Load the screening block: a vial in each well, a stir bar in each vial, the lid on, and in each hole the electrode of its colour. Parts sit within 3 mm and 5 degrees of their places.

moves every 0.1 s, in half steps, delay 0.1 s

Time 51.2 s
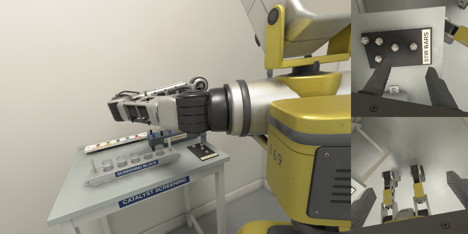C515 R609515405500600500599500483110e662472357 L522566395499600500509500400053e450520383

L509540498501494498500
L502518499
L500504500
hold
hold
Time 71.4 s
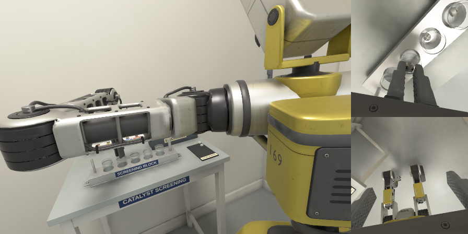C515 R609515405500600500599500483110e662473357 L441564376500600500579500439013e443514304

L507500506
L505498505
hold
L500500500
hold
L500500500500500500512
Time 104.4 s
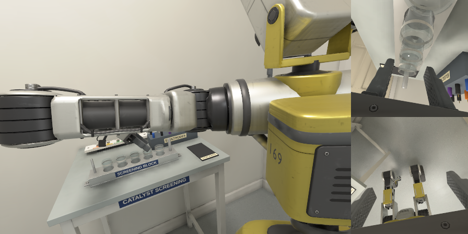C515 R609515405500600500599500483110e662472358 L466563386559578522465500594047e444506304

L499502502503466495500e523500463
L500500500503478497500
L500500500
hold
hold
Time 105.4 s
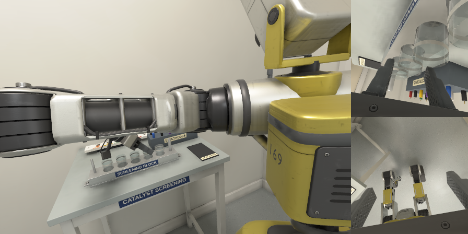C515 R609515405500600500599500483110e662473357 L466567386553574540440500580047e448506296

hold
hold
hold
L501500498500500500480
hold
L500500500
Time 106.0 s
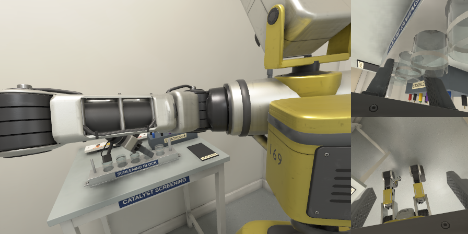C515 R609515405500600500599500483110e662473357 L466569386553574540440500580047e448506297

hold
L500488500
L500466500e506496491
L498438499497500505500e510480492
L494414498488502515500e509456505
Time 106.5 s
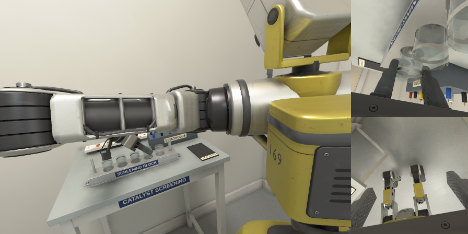C515 R609515405500600500599500483110e662473357 L466566386553574540440500580035e449506296

L473424499481506524500e499454520
L439458502480506528500
L418482505480506530500
L414492506477506531500
L418494505479506532500
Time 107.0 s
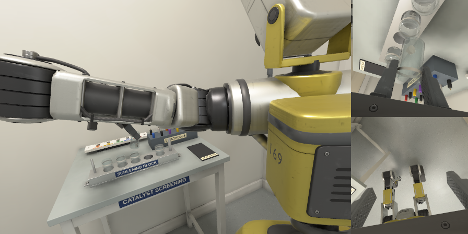C515 R609515405500600500599500483110e662472358 L454551387536590525443500582035e448494302

L420496505479506532500e486484546
L422494506479506532500
L424494506481506532500
L424494504481506532500
L426492505481506532500
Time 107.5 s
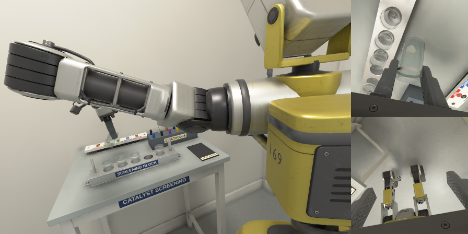C515 R609515405500600500599500483110e662472357 L432549388508600504448501585035e444488316

L428492505483506533500
L428492505482506535500
L426492507482506535500
L426494507483506533500
L436506506483506533500
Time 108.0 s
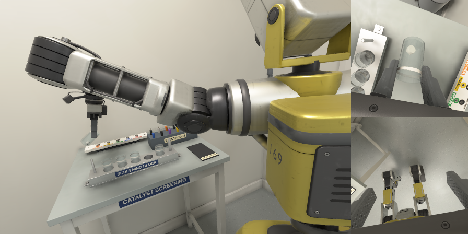C515 R609515405500600500599500483110e662472357 L411547390476596487453500588035e444485328

L453524506484506535500e494508531
L472546505484506535500e493512533
L489564503485506533500
L499576502485506533500
L503582503485506533500
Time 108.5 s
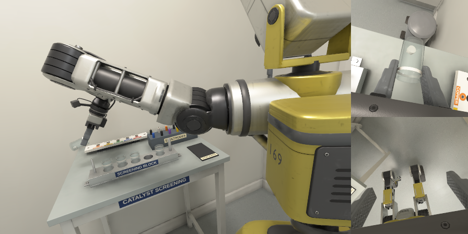C515 R609515405500600500599500483110e662472357 L400556391446581475458500591035e442487338

L503574503488506528500
L502556501493504519500
L502532501495502509500
L502512501
hold
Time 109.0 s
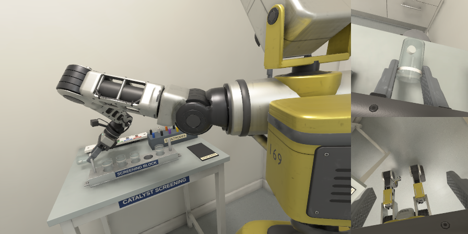C515 R609515405500600500599500483110e662472357 L400573392429564471462500592035e439497348

hold
hold
Le506486510
Le511474520
Le515472523
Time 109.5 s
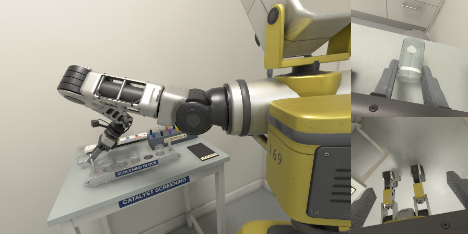C515 R609515405500600500599500483110e662472358 L400573392429564471462500592035e439496349

Le517472523
L500500500e518472526
Le518472526
L500500500499500502500e517478528
L502498501494500513500e512496532
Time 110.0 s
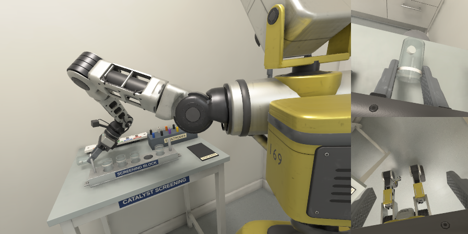C515 R609515405500600500599500483110e662472357 L400573392429564471462500592035e444488356

L504496501489500526500
L504496501488500530500
L504498501488500530500
L504498501488500528500
L503498503489500524500
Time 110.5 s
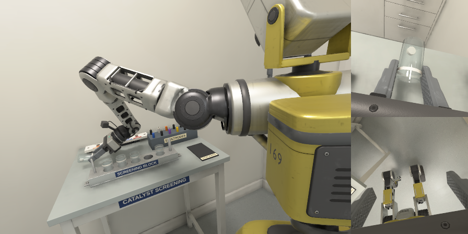C515 R609515405500600500599500483110e662472358 L401573392417545466462500592035e445492365

L504498501492500521500
L504500501493500519500
L503500503493500519500
L502500501493500517500
L502498501495500509500
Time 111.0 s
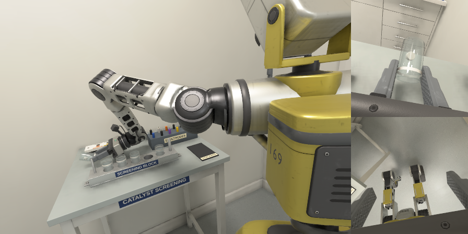C515 R609515405500600500599500483110e662472357 L402572393410524463461500592035e446500372

hold
hold
L498500499
L494496498
L489488495
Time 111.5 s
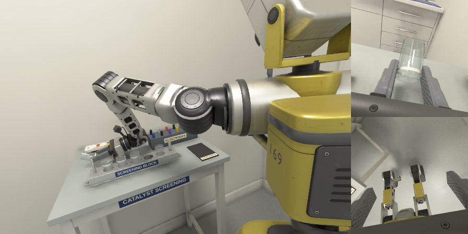C515 R609515405500600500599500483110e662472357 L402572393409519462461500592035e447501374

L486476492
L485472494
L493482496
hold
L500500500
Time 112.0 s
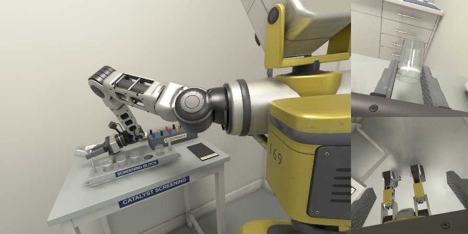C515 R609515405500600500599500483110e662472358 L399567391409520462462500592035e446497371

hold
L502496501
L508478502504500493500
L518464503507498481500
L539470502511496474500
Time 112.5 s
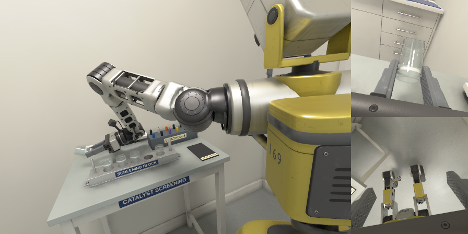C515 R609515405500600500599500483110e662472358 L400564392410524463461500592035e447495370

L556486501515496469500
L560492502515494467500
L556490501513494466500
L553490502515496467500
L551490501517496467500e505472460
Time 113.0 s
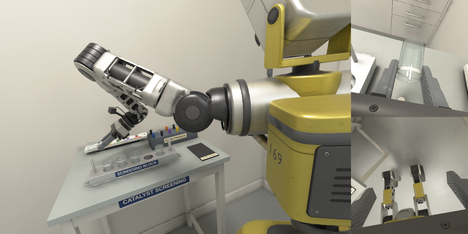C515 R609515405500600500599500483110e662472358 L415560392424555464457500591035e447483359

L548490500515494467500
L546490500515494467500
L545490502517496467500
L546490500517496467500
L542490499517494469500
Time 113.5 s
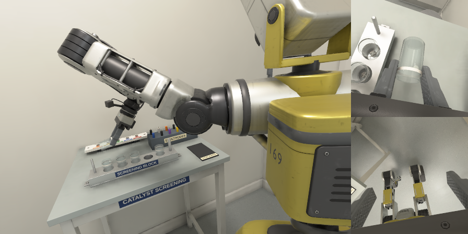C515 R609515405500600500599500483110e662472358 L429557392448581473454500589035e447478346

L540488498517494469500
L540490498517496467500
L540490498519496468500
L538490496519496468500
L538492496519496470500
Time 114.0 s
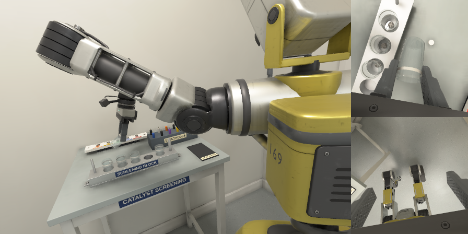C515 R609515405500600500599500483110e662472358 L440554391476596486450500586035e447478332

L536492495519494470500
L536492495519494468500
L536492495519496468500
L536492495519496470500
L539494494520496470500
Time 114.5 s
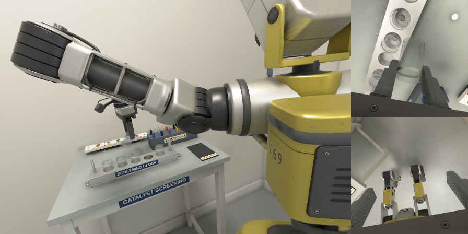C515 R609515405500600500599500483110e662472358 L450552390506600504446500584035e447482318

L539496494520496470500
L538496492520496470500
L538496492521496468500
L541498493521496468500
L538504492520496470500
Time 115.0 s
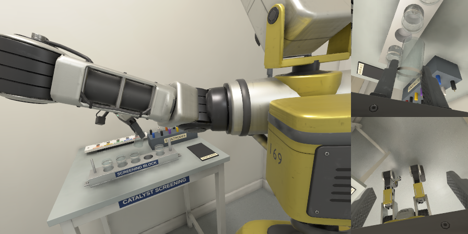C515 R609515405500600500599500483110e662472358 L461551388535591525442500582035e449489305

L523524492520496472500e505550458
L508540492519496474500
L500540494513496481500
L497530497507498489500
L498516499
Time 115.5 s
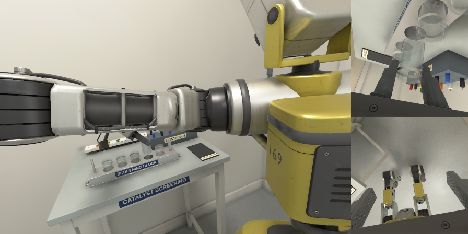C515 R609515405500600500599500483110e662472358 L465559386553575540439500579035e450501295

hold
hold
hold
L501504498
L501510498
L500518500
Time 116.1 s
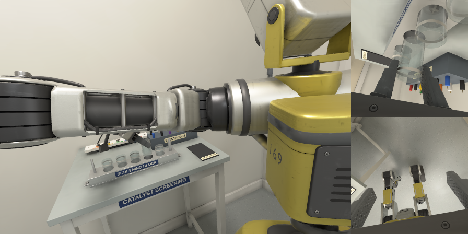C515 R609515405500600500599500483110e662472357 L465560386553575540439500579035e450502295

L500524500
L500528500
L498530499
L498528499e495514503
L498522499
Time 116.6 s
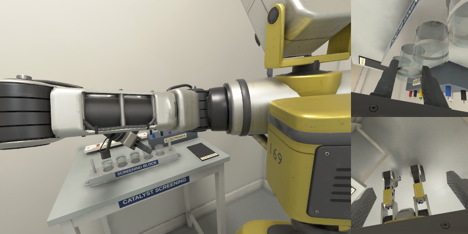C515 R609515405500600500599500483110e662472357 L465567386553574540439500579035e449503296

L498510499
hold
hold
L498504499500500500518
hold
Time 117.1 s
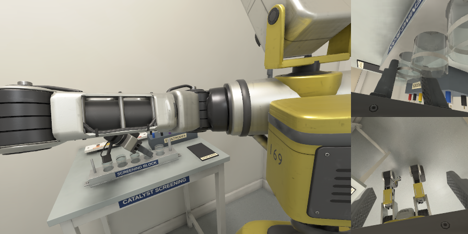C515 R609515405500600500599500483110e662473357 L465570386553574541439500579036e448505297

hold
hold
L502482501
L500454500499500502500
L485446502494504509500
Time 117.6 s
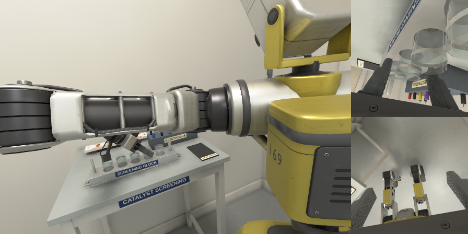C515 R609515405500600500599500483110e662473357 L465567386553574541439500579053e448505296

L458456509487508517500
L436480516481512524500e477476548
L423502518480512528500e472484557
L419514517481512530500e475484562
L419518517481512530500e477488560
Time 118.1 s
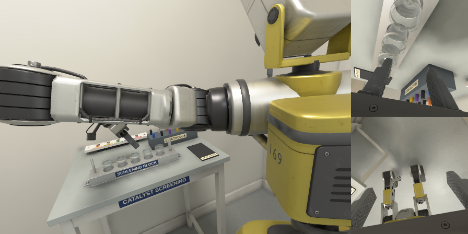C515 R609515405500600500599500483110e662472358 L450560390539589525447500585053e445498305

L421516518483512531500e480494559
L418516519483512531500e483498555
L416520519483512533500e485502556
L414522518485512533500e485508554
L432532515488510528500
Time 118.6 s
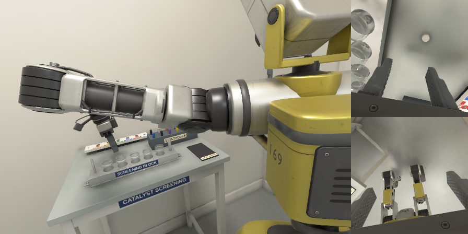C515 R609515405500600500599500483110e662473357 L427565395513599505457501590053e440497322

L464546509492508521500
L487542503497504512500
L498520499499502504500
hold
hold
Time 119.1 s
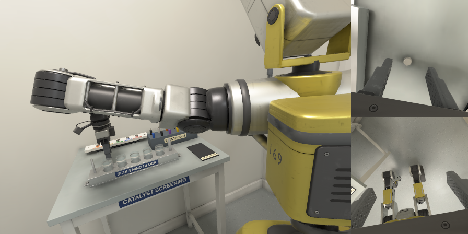C515 R609515405500600500599500483110e662472357 L420574396500600500462500592053e438499329

hold
L500496500498500508470
L501492498493500517500
L501490498489500524500
L501488498488500528500
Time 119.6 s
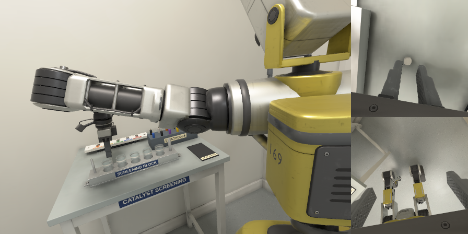C515 R609515405500600500599500483110e662472358 L420572396492600497462500592023e438498330

L501488498488500530500
L501490498487500532500
L501496498488500530500
L501500498488500530500
L500506500488500530500
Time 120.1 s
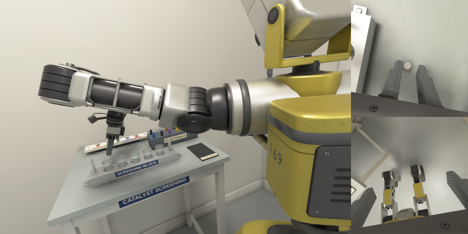C515 R609515405500600500599500483110e662472358 L420570396463592486462499593023e438496335

L500510500488500528500
L500514500490500522500
L500516500494500513500
L500512500497500505500
hold
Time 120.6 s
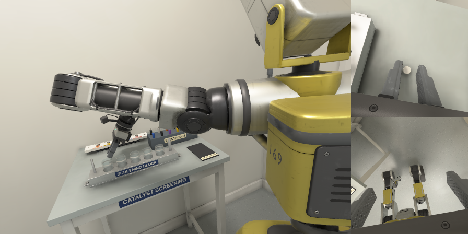C515 R609515405500600500599500483110e662472358 L420573396446581478462499593023e437500342

hold
hold
L498506499
L498514499
L499522498
L499524498
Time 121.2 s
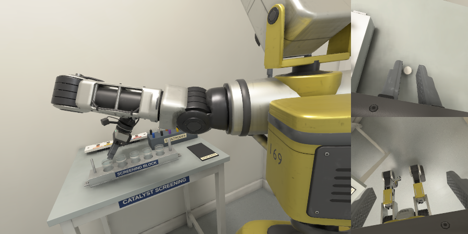C515 R609515405500600500599500483110e662472358 L420576396446581478462500593023e437501343

L500522500
L502516501
L500508500
hold
L500500500
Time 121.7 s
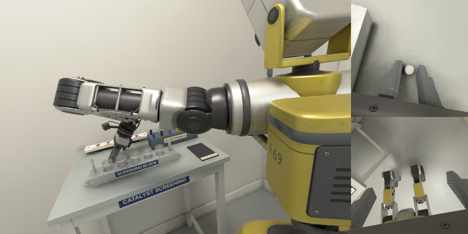C515 R609515405500600500599500483110e662472358 L420580395446581478462500593023e437503344

hold
L500500500500500500485
hold
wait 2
L500498500
L500488500501500498495
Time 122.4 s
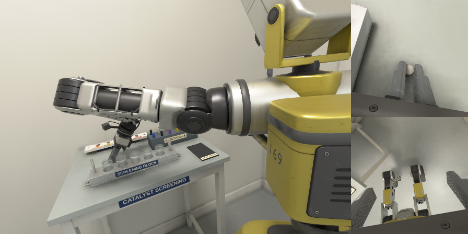C515 R609515405500600500599500483110e662472358 L420580395446581478462500593012e437503344

L500478500504500493504
L500480500509500482500
L500490500512500470500
L500494500514500464500
L500496500516500465500e504488464
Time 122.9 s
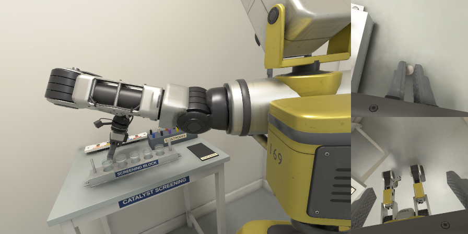C515 R609515405500600500599500483110e662472358 L420576395460590484462500593012e438498339

L500496500515500467500
L500496500513500466500
L500494500513500466500
L500496500515500467500
L500496500515500467500
